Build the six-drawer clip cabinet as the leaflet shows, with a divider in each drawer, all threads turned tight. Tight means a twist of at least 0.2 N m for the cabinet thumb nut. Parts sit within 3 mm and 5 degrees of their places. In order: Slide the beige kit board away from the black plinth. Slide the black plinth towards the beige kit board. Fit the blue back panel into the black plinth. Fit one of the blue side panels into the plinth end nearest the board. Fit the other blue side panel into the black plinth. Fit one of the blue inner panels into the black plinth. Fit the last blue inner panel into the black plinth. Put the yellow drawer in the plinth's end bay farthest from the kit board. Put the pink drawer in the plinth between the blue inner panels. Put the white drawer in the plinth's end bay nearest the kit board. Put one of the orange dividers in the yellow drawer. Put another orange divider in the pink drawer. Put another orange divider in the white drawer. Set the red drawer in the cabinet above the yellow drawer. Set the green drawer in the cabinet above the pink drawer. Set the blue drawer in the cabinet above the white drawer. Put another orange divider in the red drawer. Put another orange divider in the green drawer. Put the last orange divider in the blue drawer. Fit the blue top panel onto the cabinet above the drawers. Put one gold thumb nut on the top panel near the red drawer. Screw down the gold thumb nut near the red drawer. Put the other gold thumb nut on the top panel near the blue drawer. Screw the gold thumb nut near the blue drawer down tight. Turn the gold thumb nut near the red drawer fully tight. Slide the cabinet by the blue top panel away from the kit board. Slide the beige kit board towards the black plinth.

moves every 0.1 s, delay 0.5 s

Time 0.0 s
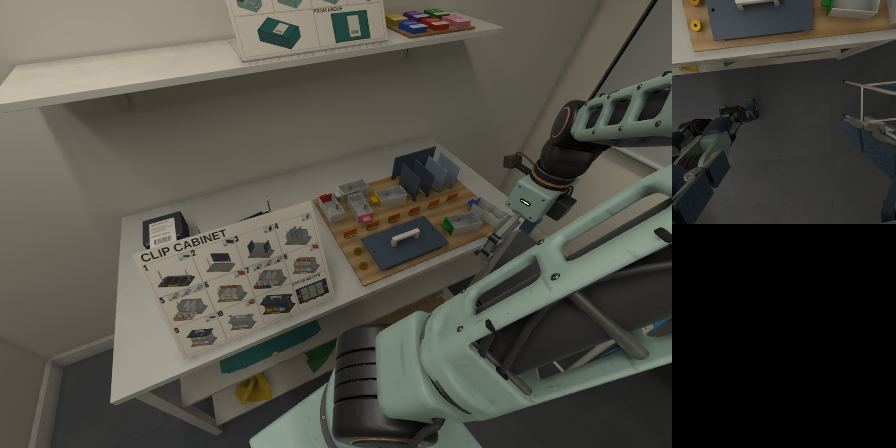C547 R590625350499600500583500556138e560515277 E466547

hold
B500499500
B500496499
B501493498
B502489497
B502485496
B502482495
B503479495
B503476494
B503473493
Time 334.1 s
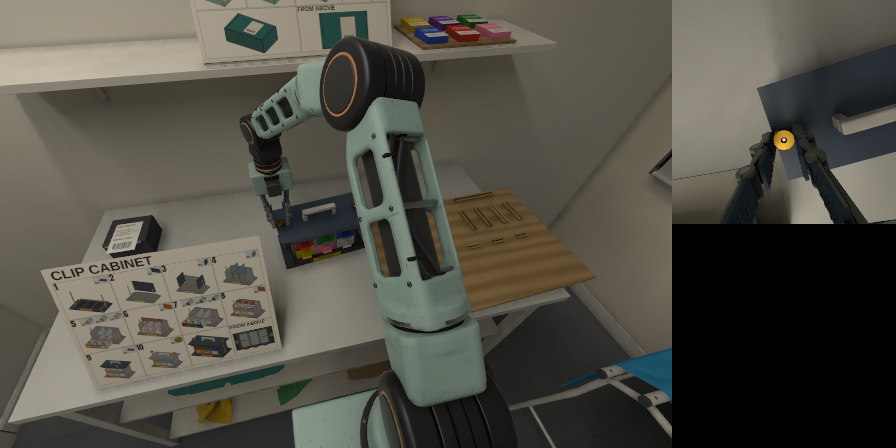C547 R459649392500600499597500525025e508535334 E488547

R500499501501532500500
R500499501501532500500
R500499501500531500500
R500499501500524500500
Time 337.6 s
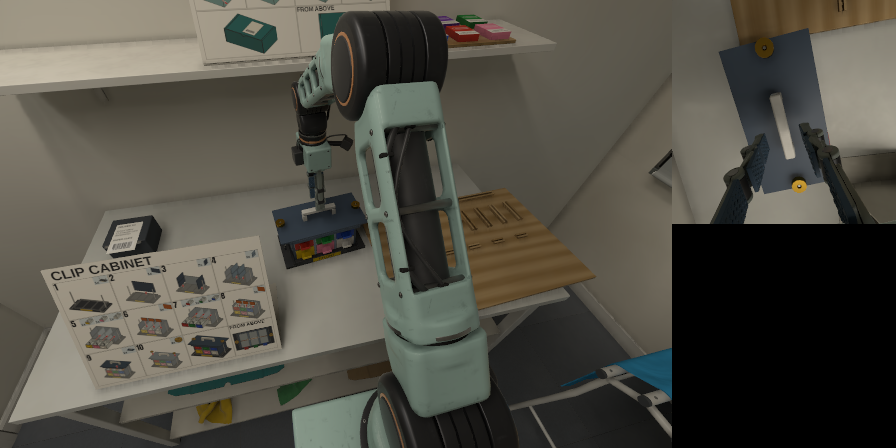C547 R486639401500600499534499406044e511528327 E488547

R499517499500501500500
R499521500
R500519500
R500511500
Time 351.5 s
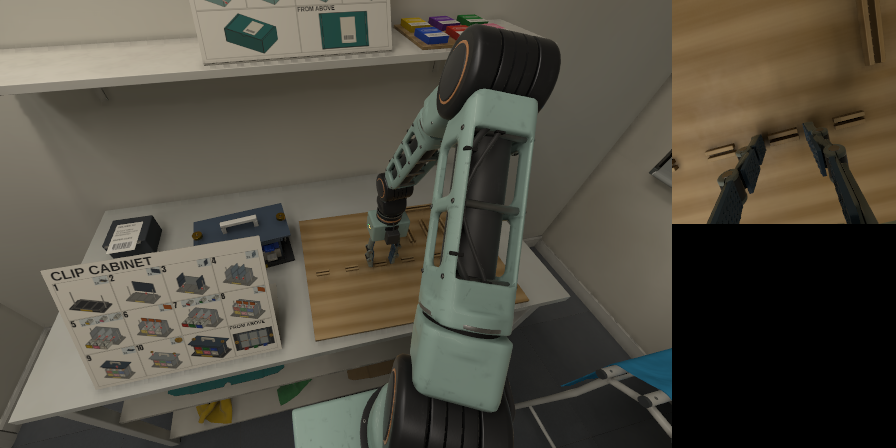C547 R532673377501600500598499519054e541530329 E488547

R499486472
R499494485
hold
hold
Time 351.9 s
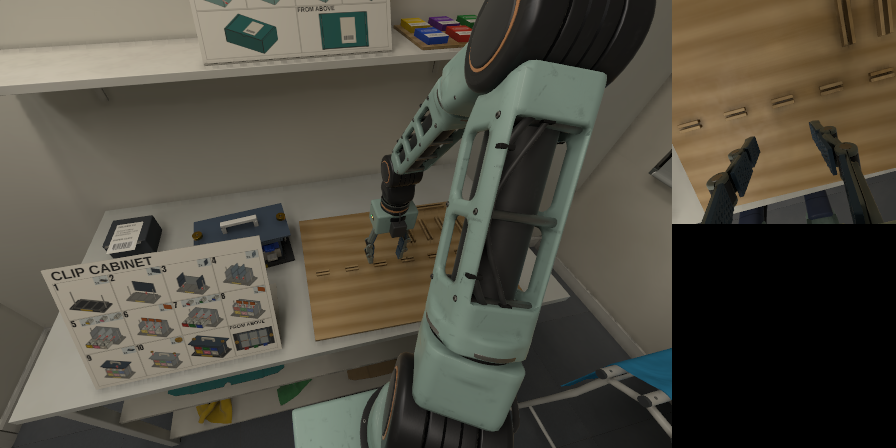C547 R531655363501600501598499519070e539514311 E488547

R500500500
hold
hold
hold
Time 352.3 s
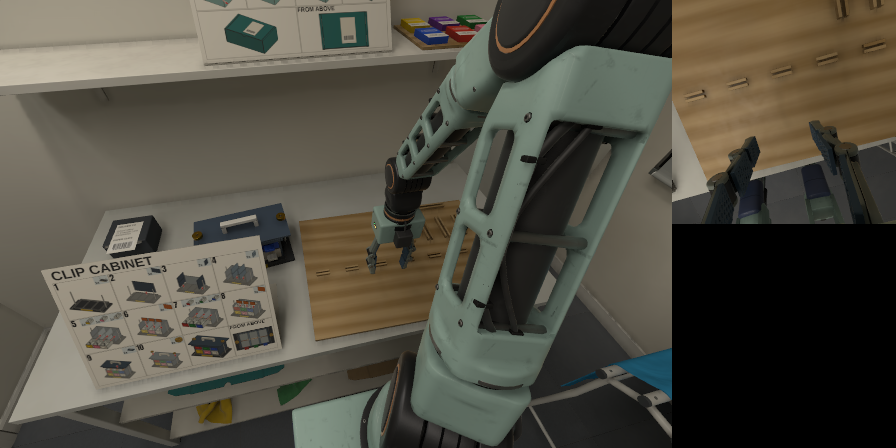C547 R531651355501600500598499519070e537510303 E488547

hold
hold
hold
hold
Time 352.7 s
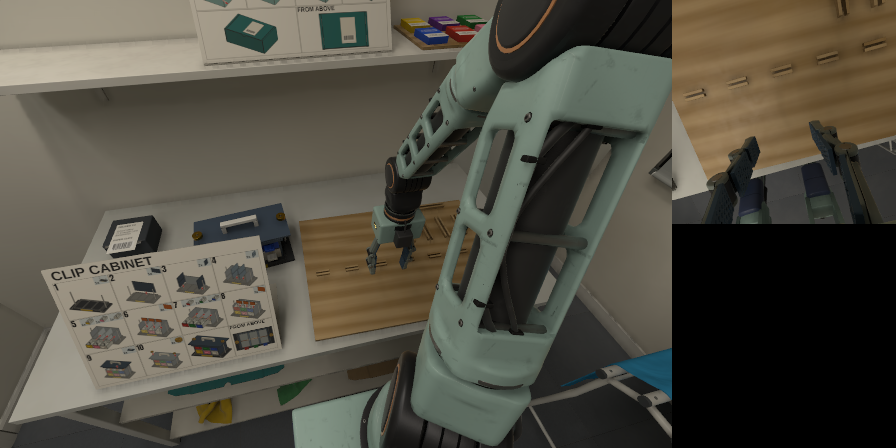C547 R531651355501600500598499519070e537510303 E488547

hold
hold
hold
hold
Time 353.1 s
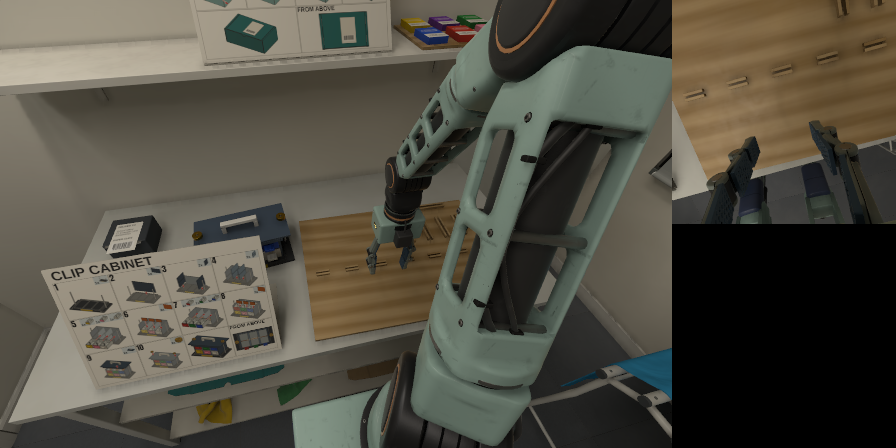C547 R531651355501600500598499519070e537510303 E488547

hold
hold
hold
hold
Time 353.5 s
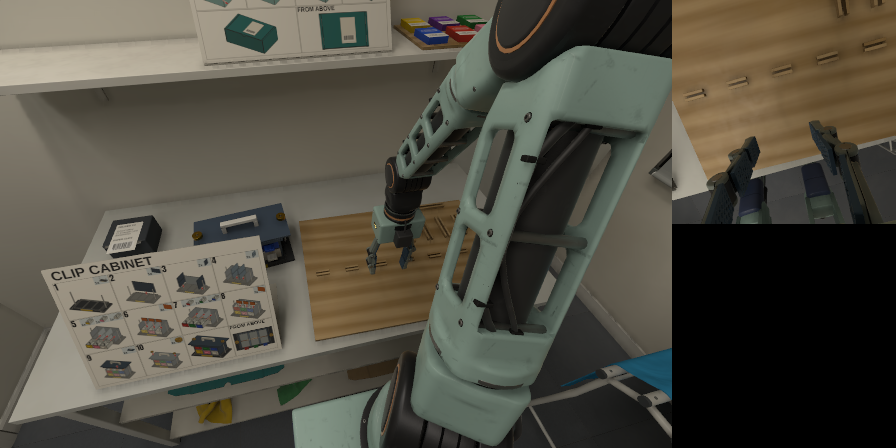C547 R531651355501600500598499519070e537510303 E488547

done
